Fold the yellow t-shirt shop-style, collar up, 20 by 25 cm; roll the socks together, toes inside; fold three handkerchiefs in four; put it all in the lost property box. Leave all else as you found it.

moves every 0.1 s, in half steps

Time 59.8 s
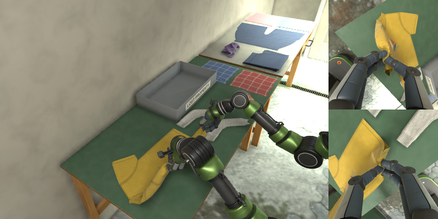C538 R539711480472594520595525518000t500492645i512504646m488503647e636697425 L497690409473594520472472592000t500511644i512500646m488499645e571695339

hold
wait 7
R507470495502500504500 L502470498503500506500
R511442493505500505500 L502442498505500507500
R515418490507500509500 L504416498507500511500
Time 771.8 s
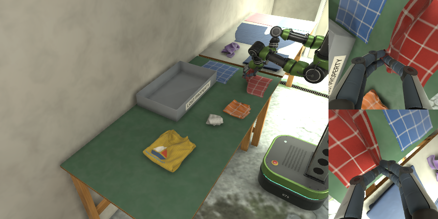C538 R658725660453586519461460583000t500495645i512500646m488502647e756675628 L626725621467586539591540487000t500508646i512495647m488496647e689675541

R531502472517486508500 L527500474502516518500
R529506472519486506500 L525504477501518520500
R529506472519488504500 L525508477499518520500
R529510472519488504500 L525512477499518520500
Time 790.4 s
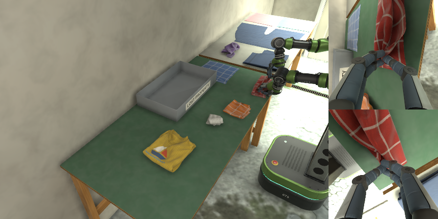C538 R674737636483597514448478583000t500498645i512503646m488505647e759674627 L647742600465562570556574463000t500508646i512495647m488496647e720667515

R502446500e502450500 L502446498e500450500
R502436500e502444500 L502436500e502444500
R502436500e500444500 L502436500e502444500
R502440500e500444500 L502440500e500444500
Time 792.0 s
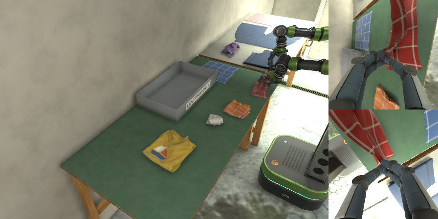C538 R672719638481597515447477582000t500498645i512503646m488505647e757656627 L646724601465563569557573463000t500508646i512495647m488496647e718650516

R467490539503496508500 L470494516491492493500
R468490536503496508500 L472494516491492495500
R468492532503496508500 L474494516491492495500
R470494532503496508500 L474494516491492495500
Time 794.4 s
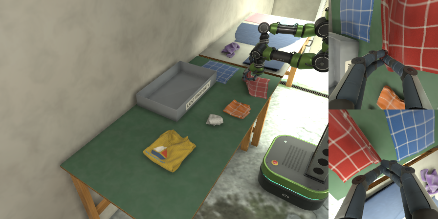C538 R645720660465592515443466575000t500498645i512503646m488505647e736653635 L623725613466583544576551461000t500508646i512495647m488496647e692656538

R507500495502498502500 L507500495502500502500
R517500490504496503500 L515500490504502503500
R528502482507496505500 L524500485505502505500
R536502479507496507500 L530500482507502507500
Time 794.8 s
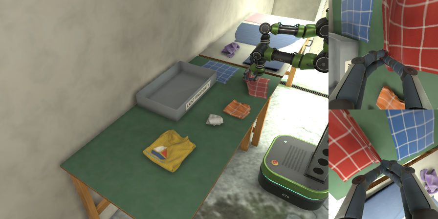C538 R647720659464592516442464573000t500498645i512503646m488505647e738654633 L624726612466582546575553461000t500508646i512495647m488496647e694656536

R540506479507494509500 L534500479507500507500
R538508479509494509500 L532502480507500507500
R536508479509494509500 L532502482507500507500
R536510479509494509500 L530504482507502507500
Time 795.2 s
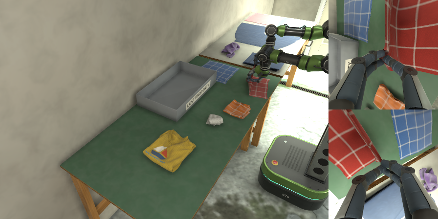C538 R653721655459589519442458569000t500498645i512503646m488505647e747655630 L630726609463579549573557463000t500508646i512495647m488496647e700655531

R536512481507494509500 L530506482507502507500
R538514481507494509500 L532508482507502507500
R538518481507494509500 L536512481507502507500
R540522481509492509500 L536514481507502507500
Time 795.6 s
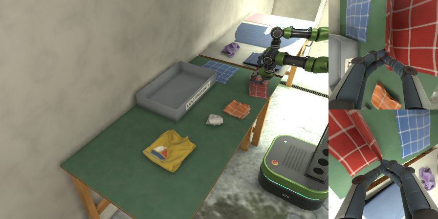C538 R658723652454586522442452566000t500498645i512503646m488505647e756656627 L634727606460576552571561465000t500508646i512495647m488496647e705654525

R538526481509492509500 L536518481507504505500
R538528481509492509500 L534522481507504505500
R536530483507494511500 L532524482507504505500
R532530484507494511500 L530524482505502507500
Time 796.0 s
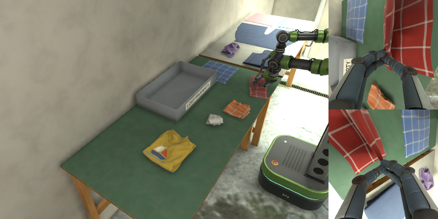C538 R664728649449582524442446561000t500498645i512503646m488505647e764656625 L640730603459572556568565466000t500508646i512495647m488496647e709653521

R530530486507494509500 L526522484505502505500
R529528488507494507500 L524522487505502505500
R527528490505494507500 L523522489504502503500
R525528491505494507500 L521522489502502504500
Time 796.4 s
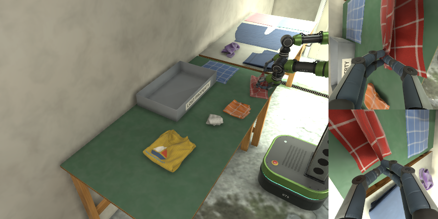C538 R668732647444579525442441556000t500498645i512503646m488505647e770655624 L643734601457569558566568467000t500508646i512495647m488496647e712651518

R523528491505494507500 L521522487502504504500
R523528491505496507500 L519522488502504504500
R521528491505496507500 L517524490502504504500
R519528493505496507500 L515524490502502504500
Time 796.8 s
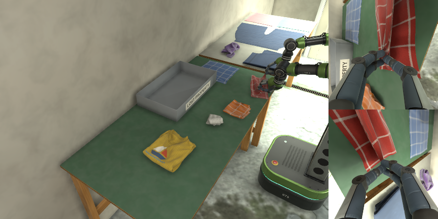C538 R672737646440576526443437553000t500498645i512503646m488505647e774654623 L646738599457568560564570467000t500508646i512495647m488496647e713651516

R520530495505494507500 L513524492504502503500
R516528496505494507500 L513524492504502503500
R512524498 L509520493
R508514499 L505512495
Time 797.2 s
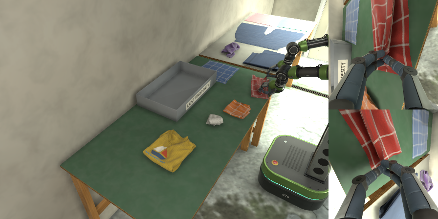C538 R674742645436573526444434550000t500498645i512503646m488505647e776654623 L648742599457566562562571468000t500508646i512495647m488496647e714650515

hold
hold
hold
R494488503500502498500 L496488502498500498500
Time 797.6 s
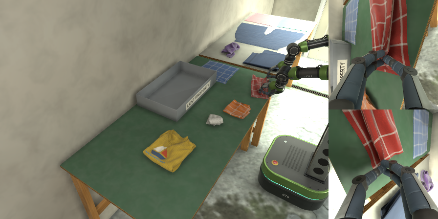C538 R674742645436572526444433550000t500498645i512503646m488505647e777654623 L648742598457565562562572468000t500508646i512495647m488496647e713650515

R488474504497502494500 L491476505496498497500
R481462507495504493500 L485466510496498497500
R477460509495504491500 L481464511495498495500
R475462509495506493500 L479464511495498495500
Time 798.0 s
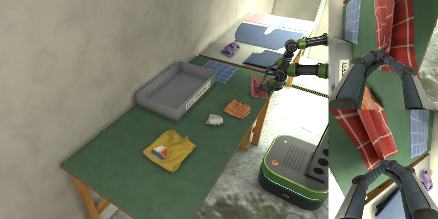C538 R672737646439575525443437552000t500498645i512503646m488505647e775654623 L646738600458568560564569466000t500508646i512495647m488496647e713651516

R473462510495504493500 L477466511495496495500
R473466510495504491500 L477470513495496495500
R471466512495504491500 L477474513495496495500
R471468512495506491500 L477476513495498495500
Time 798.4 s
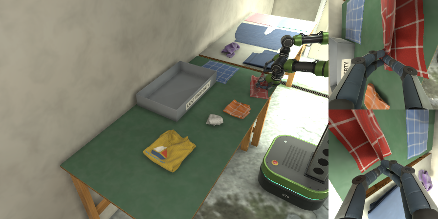C538 R668732647443579524441441555000t500498645i512503646m488505647e770655624 L643733602459570558566567466000t500508646i512495647m488496647e711652518

R470470514493506493500 L476478513495498495500
R468470514493504493500 L472478514493498495500
R466470517493504493500 L470480514493498495500
R466472517495504491500 L468482516493496495500
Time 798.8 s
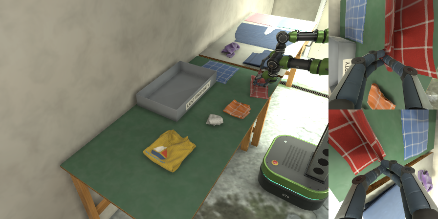C538 R663728650447582522440445559000t500498645i512503646m488505647e763656625 L639730604460574555569563465000t500508646i512495647m488496647e708653522

R464476517495504491500 L466484517493496495500
R464480517495504493500 L466488517493496495500
R462486517493504493500 L468490514493498495500
R462490517493504493500 L468494514493498493500
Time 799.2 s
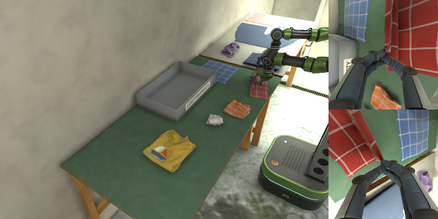C538 R656724653452585521439451562000t500498645i512503646m488505647e755656628 L632728607462577551572560464000t500508646i512495647m488496647e703655527

R462494517493504493500 L469496512493496493500
R464496517495502493500 L467496512495496493500
R464498517495502495500 L469498512495496495500
R462498517495502495500 L469500512493496495500
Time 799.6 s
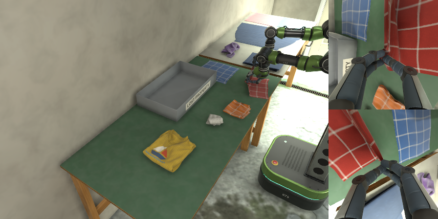C538 R649724656456588518438455565000t500498645i512503646m488505647e746655630 L627728609464580548575556463000t500508646i512495647m488496647e698655532

R462498517495502495500 L467502512493496495500
R462498517495502495500 L467504512493496493500
R464498517495502495500 L469504512493496493500
R473498512 L479502509
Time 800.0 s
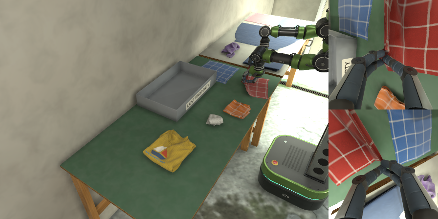C538 R643724659459590516438459567000t500498645i512503646m488504647e737653634 L622729611466583543577551463000t500508646i512495647m488496647e692656538

L488502504498498498500
R496498502
hold
R504498499500500500500
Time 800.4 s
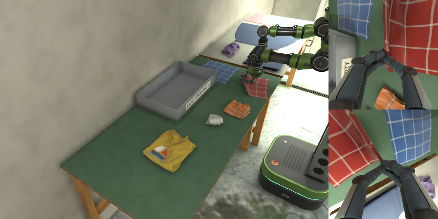C538 R642724659459590516438460567000t500498645i512503646m488504647e735653635 L621729611466584543578551463000t500508646i512495647m488496647e690656539

hold
hold
R509504495502498502500 L509504495502500504500
R521508487505498505500 L519510488505500505500
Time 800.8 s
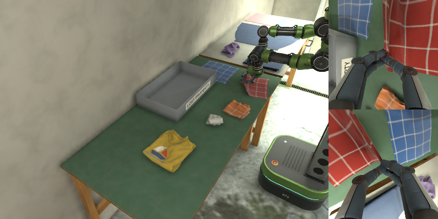C538 R642724659459590516437459567000t500498645i512503646m488504647e735653634 L621729611465583543577552463000t500508646i512495647m488496647e691656539

R530514482507496509500 L528514482507500509500
R536514479509496511500 L532514480507500509500
R536514479509496511500 L532514480509500511500
R536514481509496511500 L530514482509500511500
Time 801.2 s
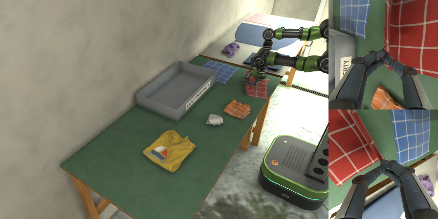C538 R647727656454586519439453563000t500498645i512503646m488505647e743655631 L625732608461579547575557466000t500508646i512495647m488496647e696656534

R534516483509496511500 L530516482509500511500
R534518483509496511500 L530514482507500509500
R536518481507496509500 L532514482507502507500
R538518481507496509500 L534514479505502507500
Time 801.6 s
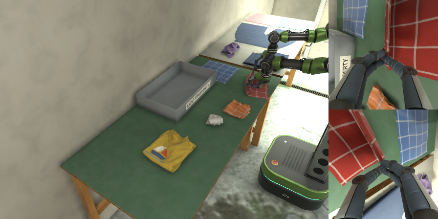C538 R652729653449583522440447560000t500498645i512503646m488505647e751656629 L629734606458575550572562468000t500508646i512495647m488496647e702655529

R540518483505496509500 L536512481505502505500
R540520483505496509500 L538512481505502505500
R542522484505496509500 L536512483505502505500
R540520485507496507500 L536512483505502505500
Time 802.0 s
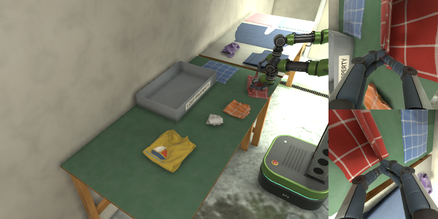C538 R659733650444579524441442556000t500498645i512503646m488505647e759656626 L635736603456572553569565469000t500508646i512495647m488496647e706654524

R538520485507496507500 L536512483505502505500
R538518485507496507500 L534510483507502505500
R537520487505496507500 L532510486
R535518487505496507500 L530510486
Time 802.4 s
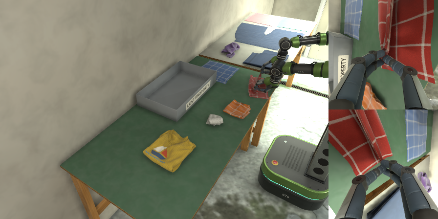C538 R664736648440576525443438553000t500498645i512503646m488505647e767655625 L641738601454570556567568471000t500508646i512495647m488496647e710652520

R533518490503496506500 L530510486502502502500
R531518490502496504500 L528512486
R529518490502496504500 L527512488502502504500
R527516490502496504500 L527512488
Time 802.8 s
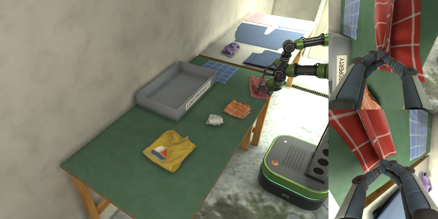C538 R669739646438574525443435551000t500498645i512503646m488505647e771655624 L645740599454568557566569471000t500508646i512495647m488496647e712651517

R529516490502496504500 L525510489
R527516492502496504500 L525510489502502502500
R527516492502496504500 L523510489502502502500
R524516495502496504500 L521510489502502502500
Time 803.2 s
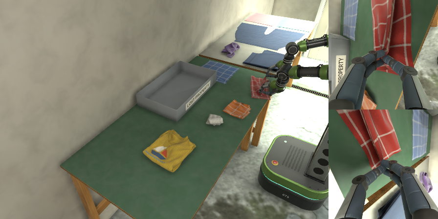C538 R673742645436573524443434548000t500498645i512503646m488505647e775654623 L649742597454567558565570471000t500508646i512495647m488496647e713650514

R518512496 L515508492500502502500
hold
R504502499
hold
hold
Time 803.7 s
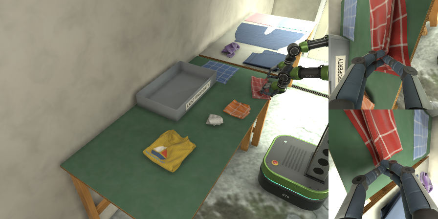C538 R675743644435572524443433548000t500498645i512503646m488505647e777654622 L650743597454567558565570471000t500508646i512495647m488496647e714650513

R502500502 L506502497
R504502499 L510504497
R506504499 L513506494
R508504499 L513506494
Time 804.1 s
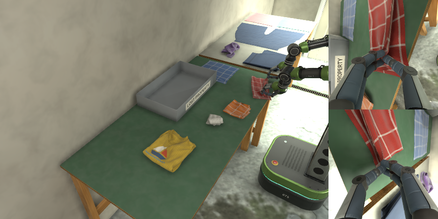C538 R675743644435572524443433548000t500498645i512503646m488505647e777654622 L652743596454567558565570471000t500508646i512495647m488496647e713650512

R506504499 L511504494
L508502497
hold
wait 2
R498498502t500513493i500491496m500488494 Lt500488494i500510495m500509496
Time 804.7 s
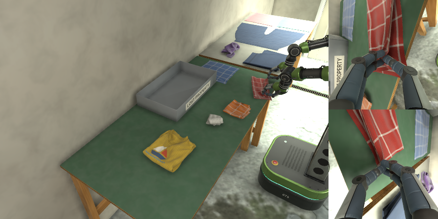C538 R676744644435572524443433548000t500498645i512503646m488505647e778654622 L653744596454567558565570471000t500508646i512495647m488496647e713649511

R498496502t500499497i500503498m500500497 L498498500t500499497i500499498m500498498
R497494504t500483500i500515500m500513499 L496496501t500512499i500486499m500485499
R497494504t500481500i500517500m500516499 L494494501t500516500i500482500m500481500
R495494505t500478502i500517502m500519501 L494494503t500517501i500483500m500482501
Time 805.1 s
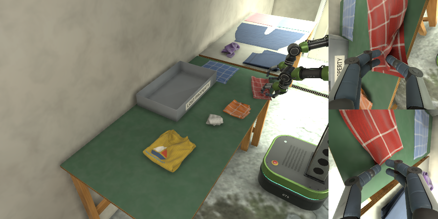C538 R675743645435572524443433548015t500483645i512516646m488516646e777654622 L652743596454567558565570471019t500519645i512483647m488483646e714649512

R494494503t500488501i500510501m500511501 L496494502t500509501i500491501m500490501
R494494503t500495500 L496492502i500496500
R496494502m500501500 L496494502i500499500m500499500
R497494504 L494494503
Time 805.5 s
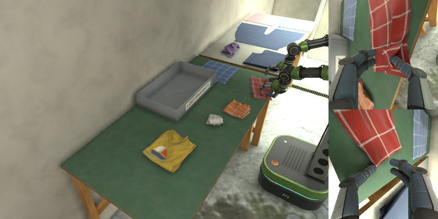C538 R674742645435572524443433548030t500476645i512523647m488523647e777654622 L651742596454567558565570470031t500524646i512477647m488477647e714649512

R497494504 L494494503
R497494504 L494494503
R496494502 L496494501
hold
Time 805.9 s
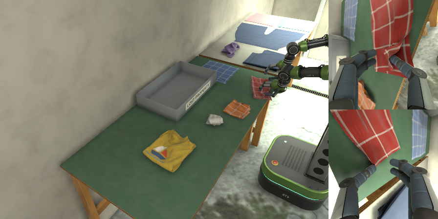C538 R674741646435572524443433548030t500476645i512523647m488523647e776654622 L650742597454567558565570470031t500524646i512477647m488477647e714650512

hold
L500498500
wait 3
R508498501 L505500493
R516498502 L510500487
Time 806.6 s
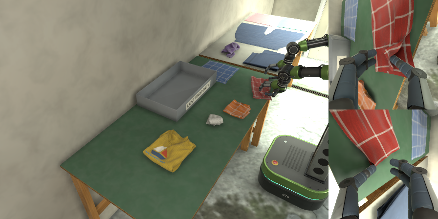C538 R674741646435572524443433548030t500476645i512523647m488523647e776654622 L650741597454567558565570470031t500524646i512477647m488477647e714650512

R524498501 L518498480
R526494501 L521498477
R526488499 L521496475
R524480499 L523498473
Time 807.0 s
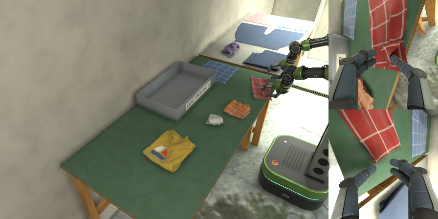C538 R678740646435572524443433548030t500476645i512523647m488523647e780653621 L654741593454567558565570470031t500524646i512477647m488477647e716648510

R518472500 L523494473
R512462502 L523490473
R502456504 L521478475
R495454507 L517466478
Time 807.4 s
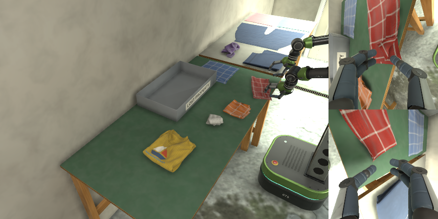C538 R680734646435572524443433548030t500476645i512523647m488523647e783652619 L657739588454567558565570471031t500524646i512477647m488477647e720646506

R485456510 L510448487
R477458513 L500436498
R470464516 L487428510
R466472517 L476428517
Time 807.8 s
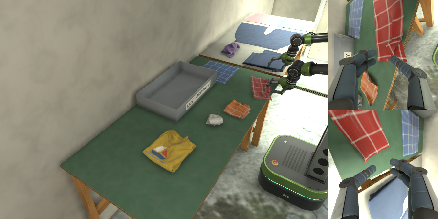C538 R676728648435572524443433548030t500476645i512523647m488523647e782652619 L657729588454567558565570470031t500524646i512477647m488477647e723643503

R474484514 L478448515
R485492508 L485470510
hold
hold
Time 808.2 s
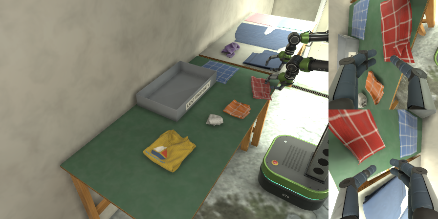C538 R673726650435572524443433548030t500476645i512523647m488523647e779653620 L654724590454567558565570470031t500524646i512477647m488477647e724643504

hold
hold
R500498502 L501500510501490492500t500506500i500494500m500494500
R503496506500502498500 L499500520502478484500
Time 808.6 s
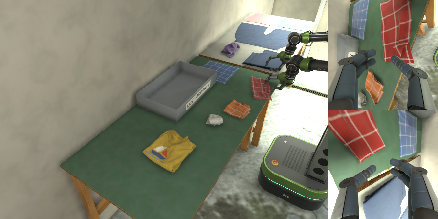C538 R673726650435572524443433548030t500476645i512523647m488523647e780653620 L654724590454567558565570471033t500525646i512476647m488476647e724644504

R503494508498504498500 L498500529501470476500
R503494510498506498500 L496500533503466473500
R503494510498506498500 L498500533500466472500
R503492510 L496500533503466473500
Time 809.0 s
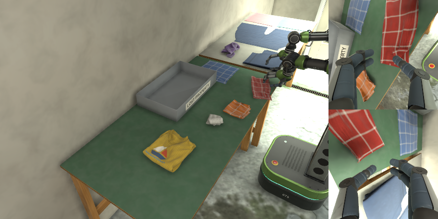C538 R674725651436573525444434550030t500476645i512523647m488523647e779653619 L654724595454573550578560485042t500530646i512471647m488471647e718646506

R505492507500504498500 L498498531501466474500
R505492507499504496500 L498500529503466473500
R505494507498506496500 L498500529502466471500
R503494510 L497502527502466471500
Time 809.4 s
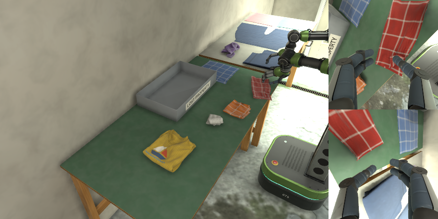C538 R675724653438574526444435551030t500476645i512523647m488523647e779653619 L654724599456580542588548501043t500530646i512471647m488471647e714649510

R503494510498506498500 L495502527500466472500
R503494510498506498500 L497502527501466474500
R505492507 L497502527501466474500
R505492507498504498500 L499502524503466473500
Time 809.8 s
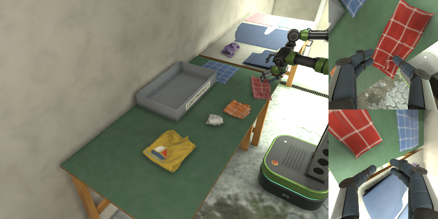C538 R675723654440575527445437554030t500476645i512523647m488523647e778653619 L653725604463587533592532521043t500530646i512471647m488471647e710651515

R505492507500504498500 L497502525503466473500
R505492507499506496500 L499502522503466473500
R503492510499506496500 L497504523503466473500
R503494510498506498500 L499504520502466471500
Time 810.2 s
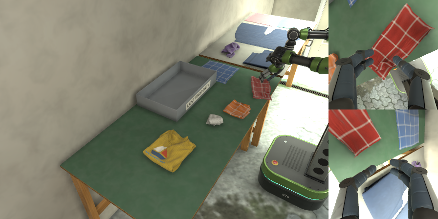C538 R676722656442576528445438556030t500476645i512523647m488523647e778653619 L653726608470591528590518539043t500530646i512471647m488471647e707653519

R505494509498506498500 L499504520502464471500
R505494507498506498500 L498504518500466472500
R505492507 L498504518501466474500
R505492507498504498500 L500504518501466474500
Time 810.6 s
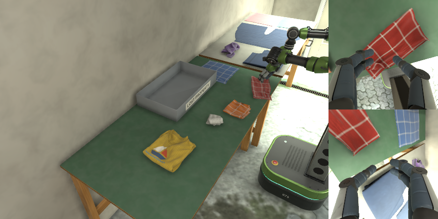C538 R677721657443577529447439559030t500476645i512523647m488523647e777653619 L653727611480595523583504556043t500530646i512471647m488471647e704654524

R505492507498504498500 L500506516499466478500
R505492507498506498500 L500506516498466482500
R503492508498506498500 L502510516494466487500
R503494508499506496500 L502512516493466489500
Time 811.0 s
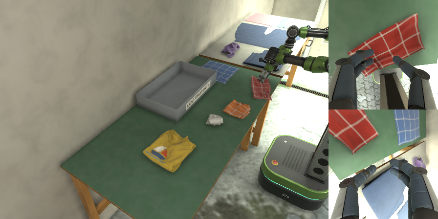C538 R677720659445578529448440561030t500476645i512523647m488523647e777653618 L653728614486597518570497571043t500530646i512471647m488471647e702655526

R505494507 L502514516493466489500
R505494507499504496500 L500516516493466489500
R505492507498504498500 L502518514493466489500
R505492507498506498500 L502520514493466489500
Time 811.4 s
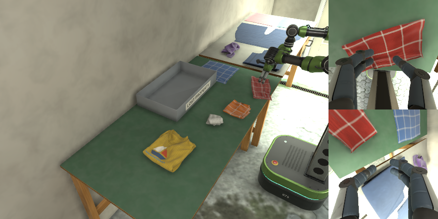C538 R678719660447579530448442563030t500476645i512523647m488523647e776654618 L653731616490599511555497583043t500530646i512471647m488471647e699655528

R505494507498506498500 L502522512493468489500
R505494507498506498500 L502524512493468489500
R505494507498506498500 L502524512493466489500
R505492507 L502524512493466489500
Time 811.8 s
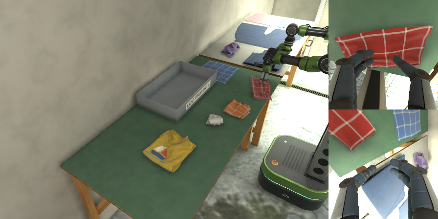C538 R678718662449580531450443565030t500476645i512523647m488523647e775654618 L653735618494600505538498592043t500530646i512471647m488471647e697655531

R505492507498504498500 L501524510493466489500
R505492507500504498500 L503524508493468489500
R505494505500504498500 L503518506495478493500
L502510504498488496500
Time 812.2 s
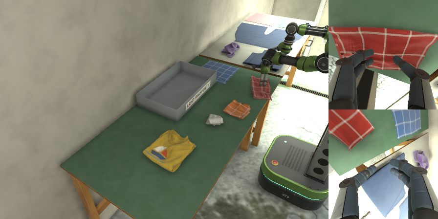C538 R679717663450581531450444566030t500476645i512523647m488523647e774654618 L653738619500600501524500597043t500530646i512471647m488471647e695656534

hold
hold
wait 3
L500508498
L500520498
